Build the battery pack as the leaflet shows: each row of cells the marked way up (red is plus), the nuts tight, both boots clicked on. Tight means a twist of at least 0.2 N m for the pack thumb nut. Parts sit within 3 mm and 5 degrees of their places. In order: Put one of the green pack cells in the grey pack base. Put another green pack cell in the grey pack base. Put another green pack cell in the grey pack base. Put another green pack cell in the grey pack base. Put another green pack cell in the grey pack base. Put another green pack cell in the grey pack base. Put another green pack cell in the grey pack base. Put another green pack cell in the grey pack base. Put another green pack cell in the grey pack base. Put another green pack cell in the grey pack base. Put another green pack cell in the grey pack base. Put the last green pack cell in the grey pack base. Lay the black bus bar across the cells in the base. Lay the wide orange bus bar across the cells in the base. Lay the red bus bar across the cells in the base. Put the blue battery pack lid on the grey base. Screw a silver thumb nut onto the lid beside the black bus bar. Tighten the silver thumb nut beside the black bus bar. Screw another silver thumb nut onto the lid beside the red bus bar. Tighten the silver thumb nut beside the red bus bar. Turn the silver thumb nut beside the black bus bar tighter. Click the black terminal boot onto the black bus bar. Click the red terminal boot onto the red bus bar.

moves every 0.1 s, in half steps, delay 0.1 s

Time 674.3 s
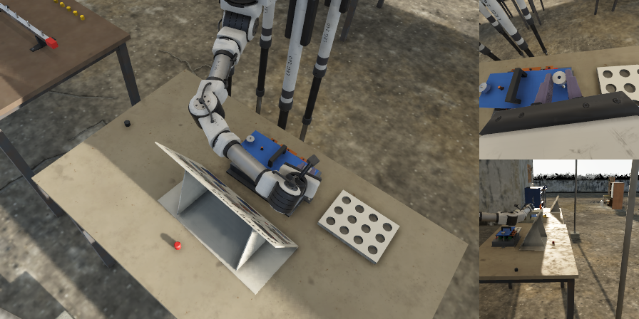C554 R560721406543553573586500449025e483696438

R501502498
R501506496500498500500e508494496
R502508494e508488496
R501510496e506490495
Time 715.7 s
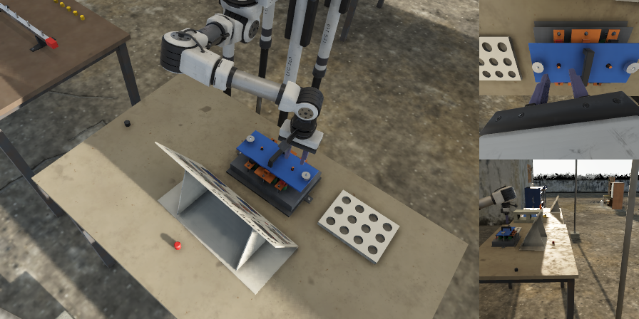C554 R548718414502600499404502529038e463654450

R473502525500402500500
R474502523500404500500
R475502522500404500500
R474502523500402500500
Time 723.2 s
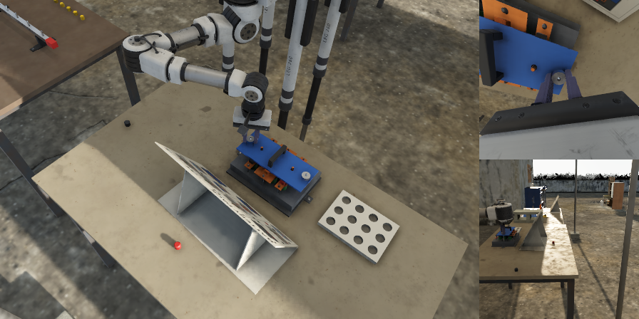C554 R518731439501600500401501517024e433673473

R500500500500522500500
R500500500500522500500
R500500500500522500500
R500500500500522500500
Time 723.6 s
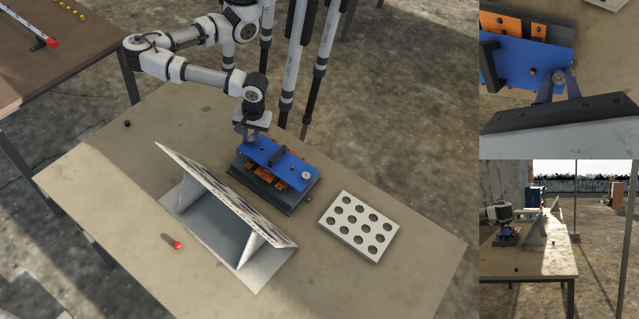C554 R518731439501600500405501531024e433673473

R500500500500522500500
R500500500500520500500
R500500500500520500500
R500500500500522500500
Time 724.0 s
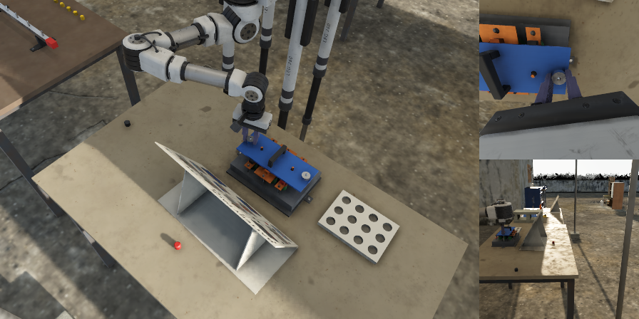C554 R518731439501600500409501542024e433672473

R500500500500522500500e500504500
R500500500500522500500
R500500500500522500500
R500500500500522500500
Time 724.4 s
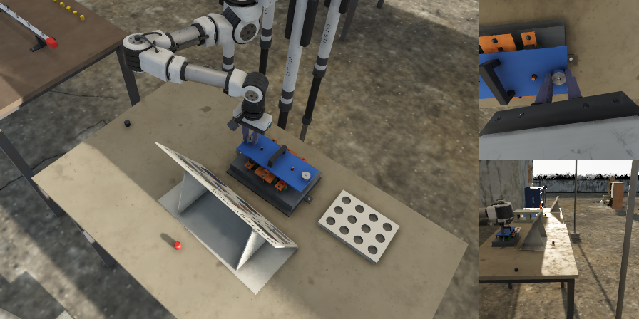C554 R518731439500600499416501554024e433673473

R500500500500522500500
R500500500500522500500
R500500500500498500500
hold
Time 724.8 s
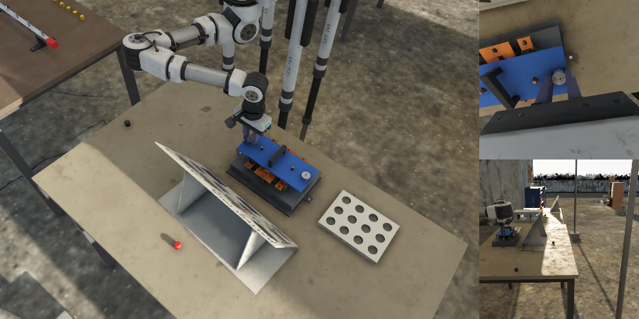C554 R518731439500600499424501565024e433672473

hold
hold
hold
R500500500500526500500
R500500500500548500500
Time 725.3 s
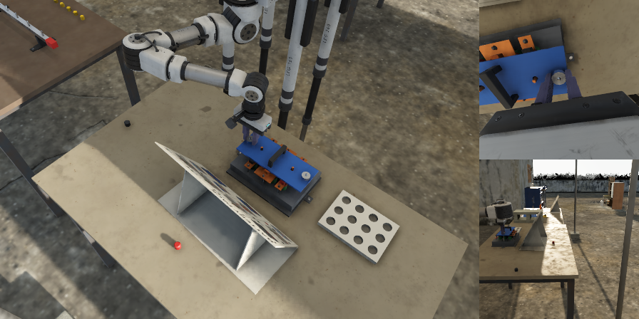C554 R518731439500600499424501565024e433672473

R500500500500542500500
R500500500500520500500
hold
hold
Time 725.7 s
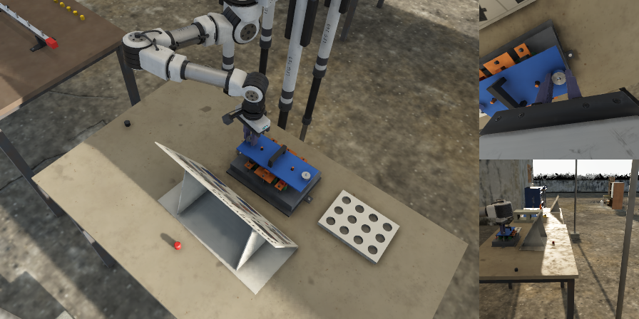C554 R518731439500600499437501577024e434671473

R500500500500502500515
R500500500500502500511
hold
hold
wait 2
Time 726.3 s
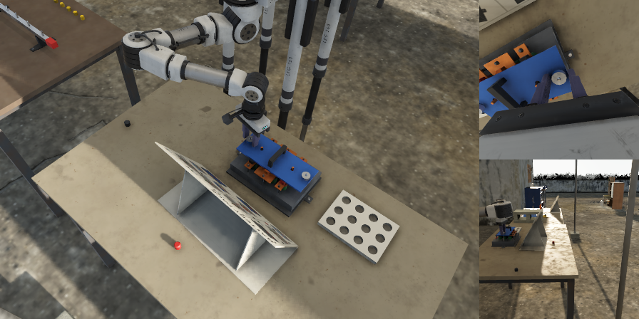C554 R518731439500600499437501578035e434671473

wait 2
R500476500
R494456501500500500504
R473456508
R446474518500498500500e463500560
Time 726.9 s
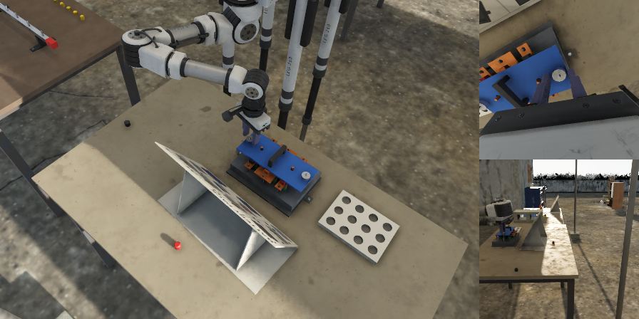C554 R517725439500600499437501578035e432667476

R416496530500496500500e449518591
R400512535500496500504
R391522539502496501497
R389522537502496501500
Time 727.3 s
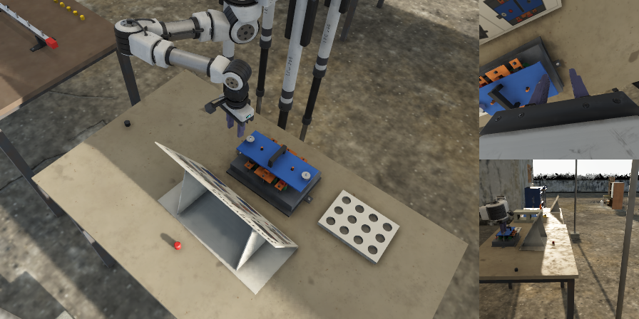C554 R500725445501600499436501577039e422672497

R389522537500494500500
R389522537500494500500e483530634
R391522539500494500500e493532626
R392522537502492501500e500524619
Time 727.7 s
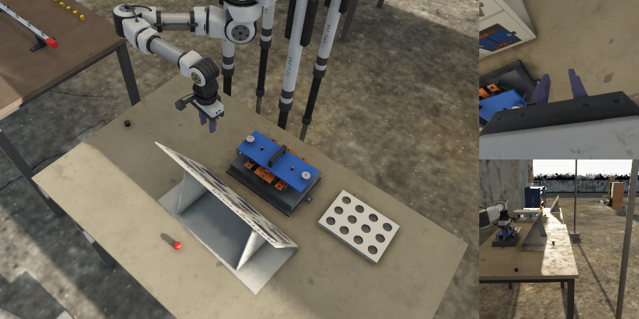C554 R477730452501600499433501574036e418678524

R390520536502492501500
R389524537502492501500
R389520537500494500500
R389522537499494502500
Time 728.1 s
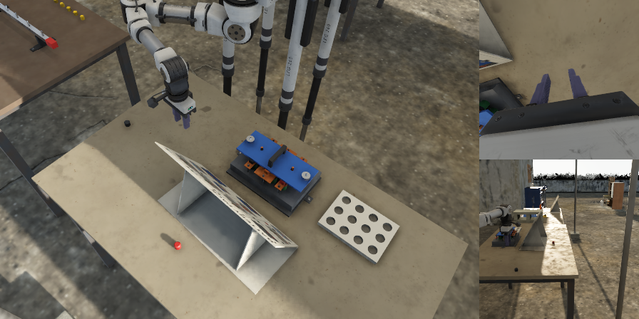C554 R457733459501600500429501571036e419680541

R389522537499494502500e523518572
R390522536500494500500e522516556
R390522536502494501500e519516550
R390520536501494503500e517506539
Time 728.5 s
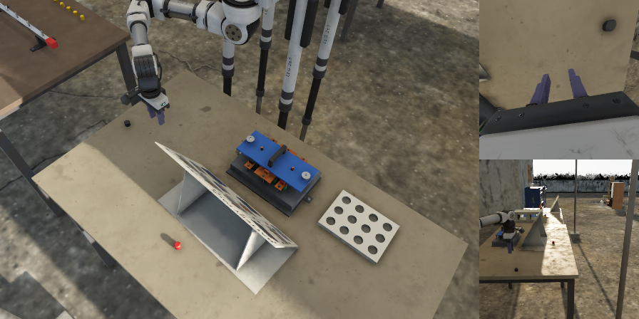C554 R435738466501600500426501568036e424684556

R392526537
R396526535500496500500
R423534527
R453538516
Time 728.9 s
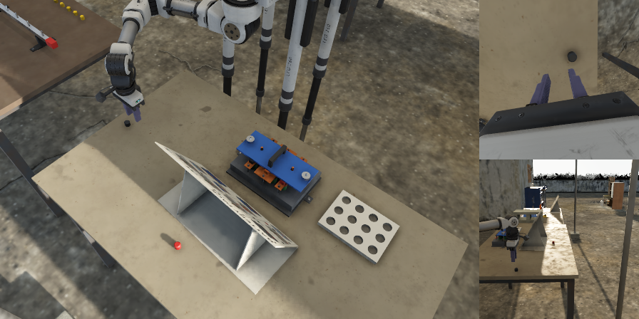C554 R413742473501600500424501565036e427685563

R481528506
hold
hold
hold
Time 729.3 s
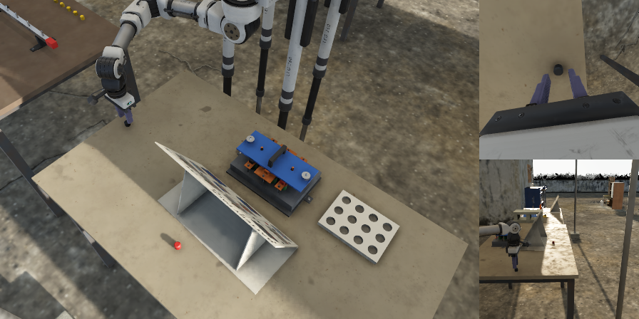C554 R407748476501600500424501565036e427687564

hold
R498512496500498500500
R496522495
R496526495
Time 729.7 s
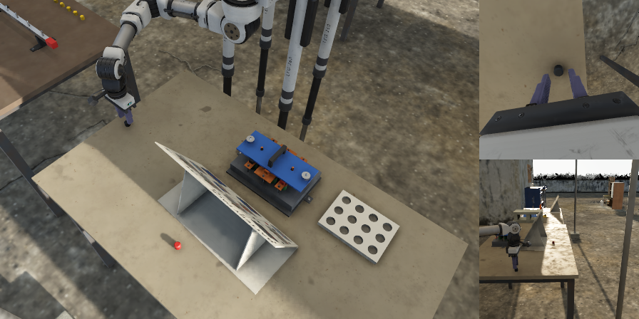C554 R406749475501600500423500564036e427687564

R499522497
R501518498
R500512500
R500506500
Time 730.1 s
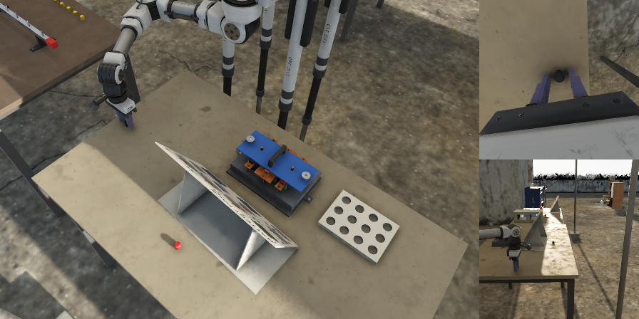C554 R406753475501600500423500564036e427690563

hold
R500500500499500502464
R500500500
R500500500500500500500
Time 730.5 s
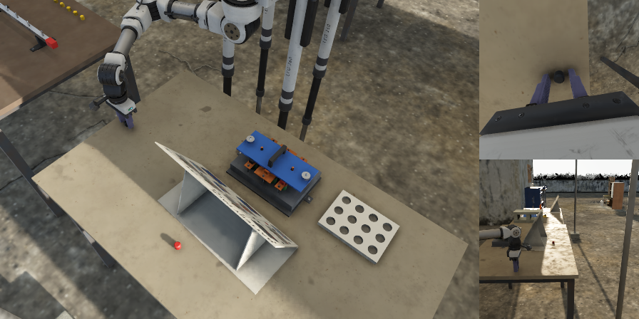C554 R406754475500600500423500564036e427690563

hold
hold
hold
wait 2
R507480497
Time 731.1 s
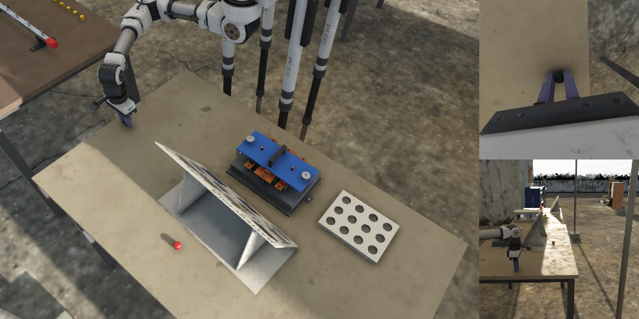C554 R406754475500600500423500564019e427690563

R519462494
R550454481
R581460471e491488484
R601468463e488494475
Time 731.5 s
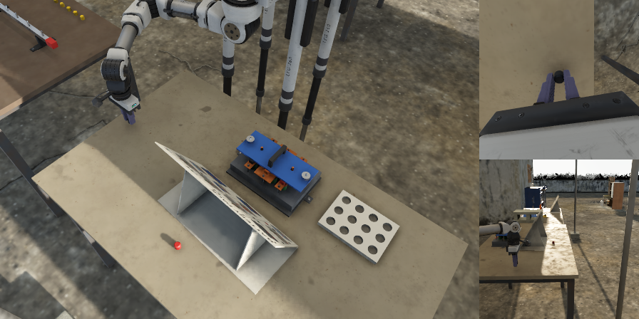C554 R415746471500600500423500564019e426686562

R604472462e485494465
R605472461e482492456
R605474461e480492445
R605472461e479490439
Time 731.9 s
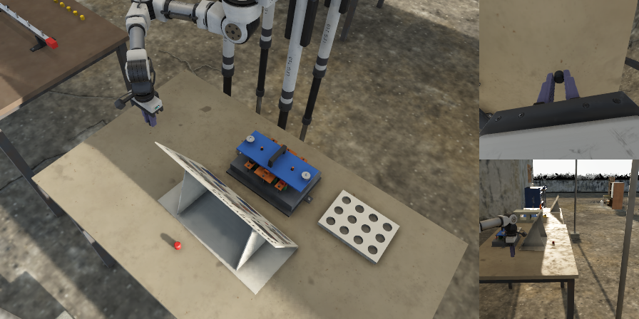C554 R434741465500600500423500564019e424685556

R605474461e480492428
R605472461
R604474462
R604474462500500500500
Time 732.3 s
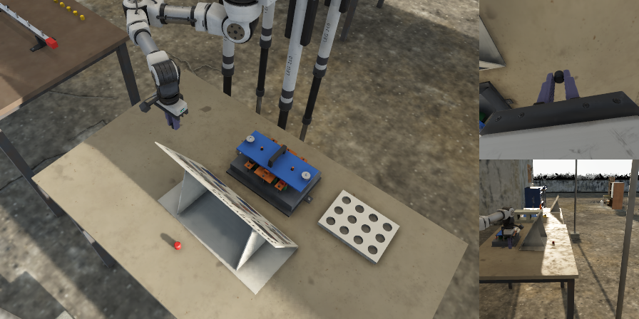C554 R458735456500600500423500564019e419682537

R605474461
R605474461
R605474461
R605474461
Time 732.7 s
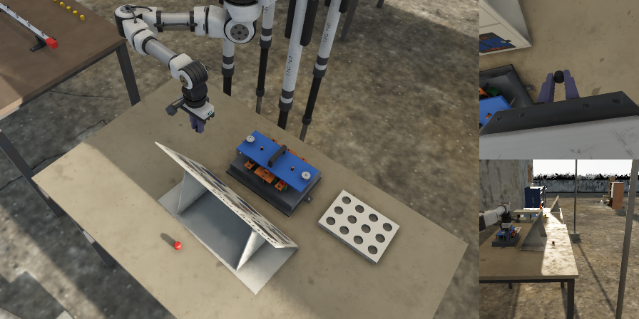C554 R477730449500600500423500564019e418679521

R605472461
R605472461
R605474461e543482379
R605474461
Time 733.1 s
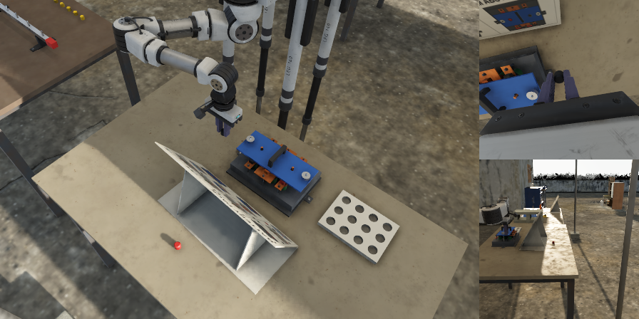C554 R501724440500600500423500564019e425672489

R605476461
R602484461
R597496465
R569518475
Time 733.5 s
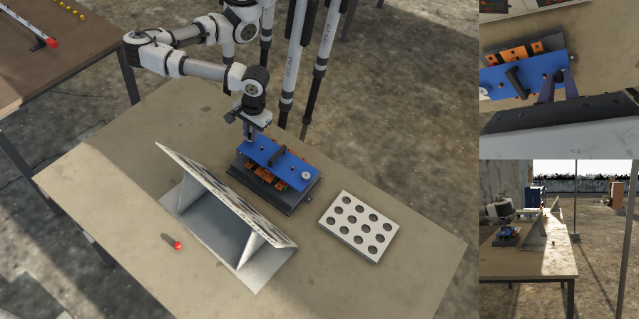C554 R522721433500600500423500564019e438668468

R537532485
R513528495
hold
hold
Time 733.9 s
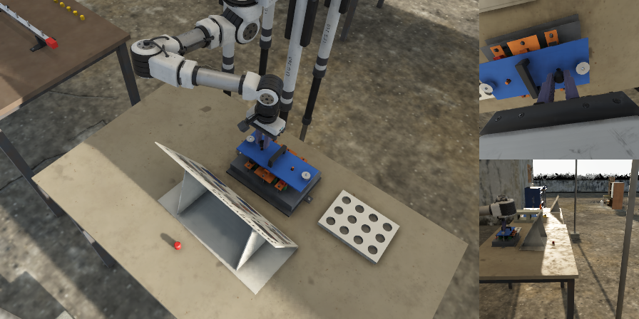C554 R527725431500600500423500564019e442669463

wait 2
R500504500
R500510500
R500512500
R500512500498500499500
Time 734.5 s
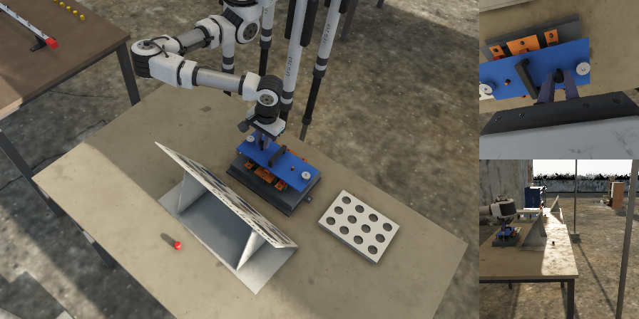C554 R527726431500600500423500564019e442670463

R500512500
R500512500
R500512500
R502510501
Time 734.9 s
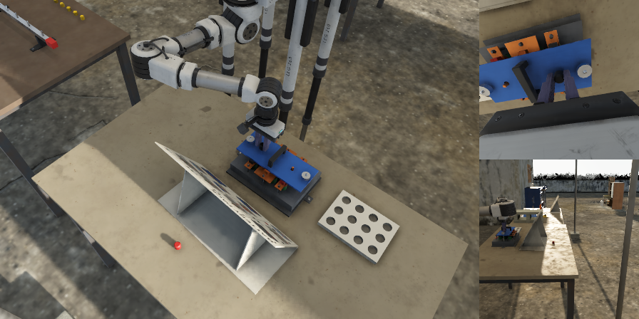C554 R527729431501600499423501564019e441671463

R502510501
R502510501
R499514502
R499516502
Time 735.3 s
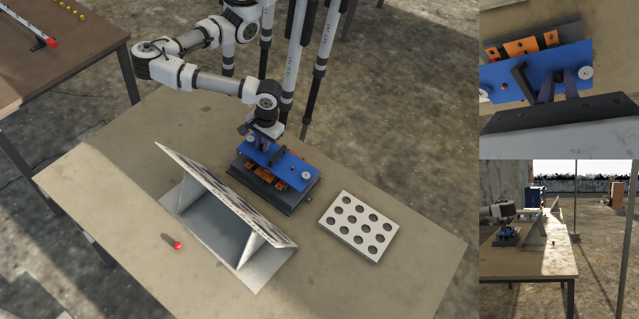C554 R527730431501600499423501564019e441672463

hold
hold
R502506501
R502500501e501506498
hold
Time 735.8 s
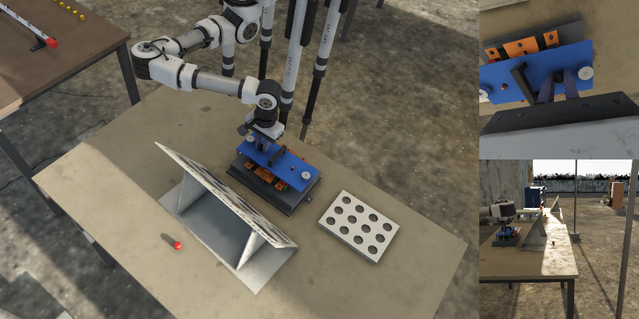C554 R527730431501600499423501564019e441672463

hold
R502498501
hold
hold
R501500503500500500514
R502500501500500500511
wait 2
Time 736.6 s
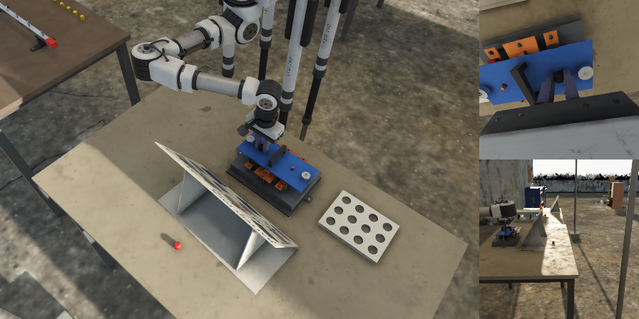C554 R527730431501600499423501564019e441672463

hold
hold
hold
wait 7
R500474500500500500506
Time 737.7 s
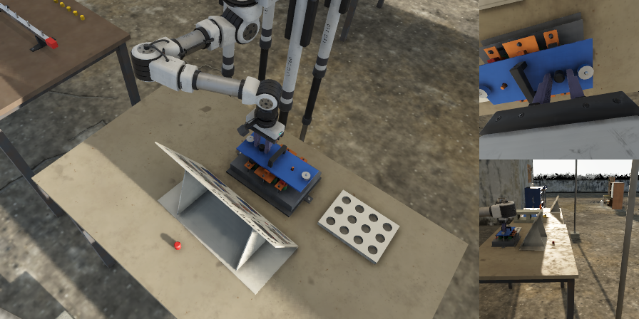C554 R527730431501600499423501564030e441672463

R498444499500498500500
R494412498496492502500
R488398496495486504500
R476390493494484505500e496452517
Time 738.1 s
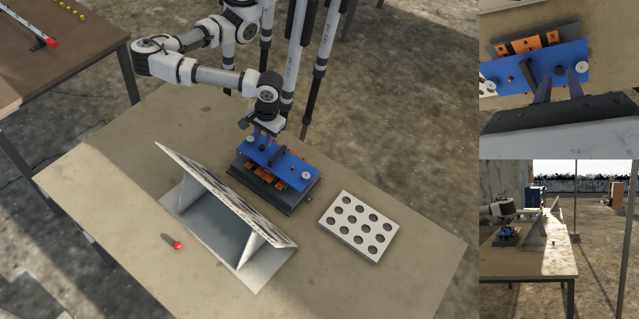C554 R526717431500600498421501561036e442664464

R465390491494484505500e492450526
R450396487494482505500e484430547
R436404483492480504500e479436558
R422418480491480506500
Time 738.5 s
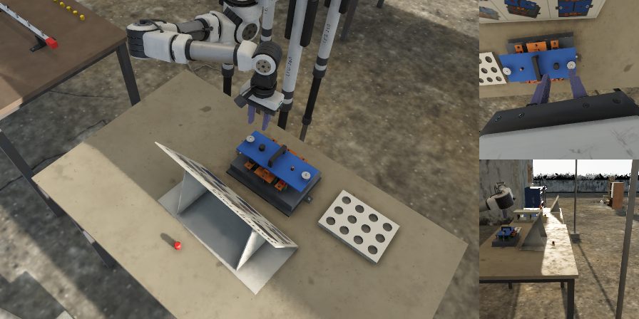C554 R520698429497600494415501552036e440655469

R411430477489478505500
R401444475489476505500e463492567
R395456476488474506500e464488577
R392466474487474505500
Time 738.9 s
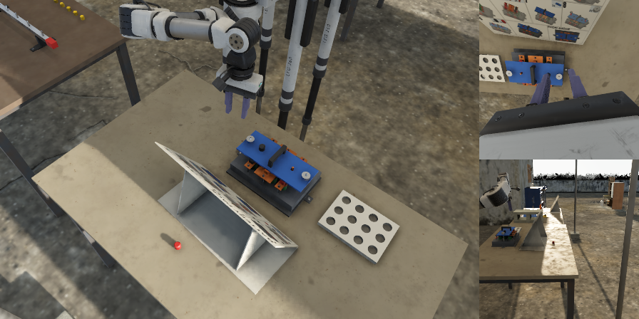C554 R503683425496599486408502538036e433651482

R390476473487472505500e466510574
R388486471485470504500e468512578
R387492473485468504500
R388496471483468503500
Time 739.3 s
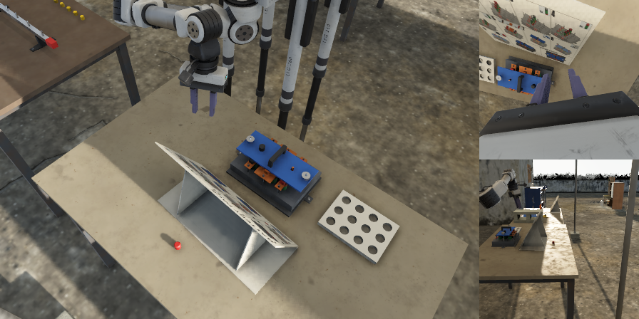C554 R480678419496597476402501520036e426652498

R389502467482466502500
R392510462482466502500
R398516458481466499500
R403526450482466497500
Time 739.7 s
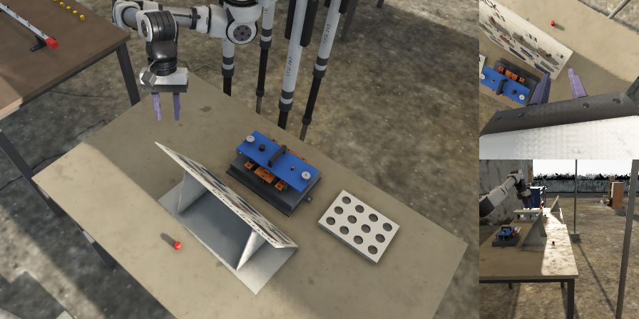C554 R455678412503593463400501493036e420665508

R411538443482466497500
R428552436482466497500
R447564429482466497500
R470574423483468496500
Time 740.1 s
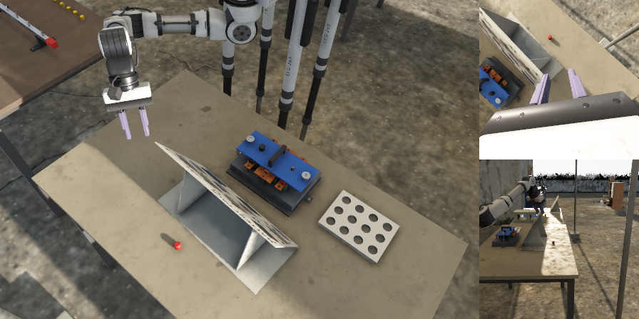C554 R440685402514588455404502473036e419675507

R490582423485470494500
R512586423486470495500
R527588426487472494500
R542586429487474494500
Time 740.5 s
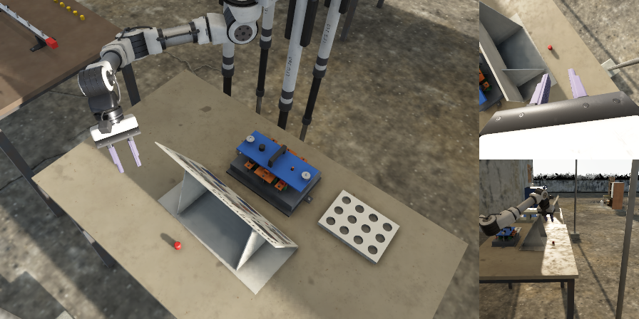C554 R436701386528582451412501452036e421688499

R550584435489476495500
R556582437490478493500
R559582439490480493500
R563580441492480494500
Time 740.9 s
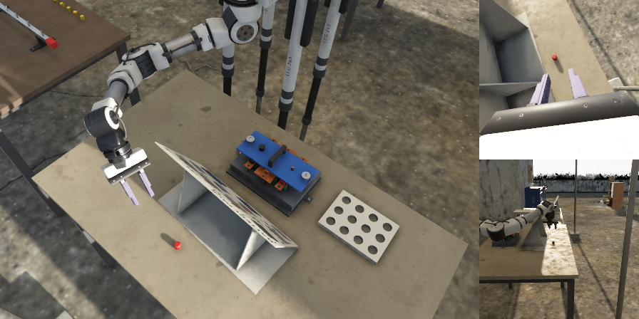C554 R447720371542576451423501436036e428701486

R566580443493482495500
R568578447495482494500
R565578452493484493500
R548570465493488495500
